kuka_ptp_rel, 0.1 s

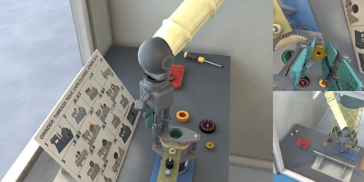R joints 114 8 43 75 -50 -60 2, 876 12 172, 0 0 -100, 68 -73 0, 23. Torso joints 731. Base. Camera 844 585 760, 11 -77 -63, -99 -10 -5

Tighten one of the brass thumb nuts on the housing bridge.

PTP_REL {A1 0.75, A2 -1.03, A3 -1.67, A4 -0.09, A5 1.78, A6 0.54, A7 11.31}
GRIP(0.0)
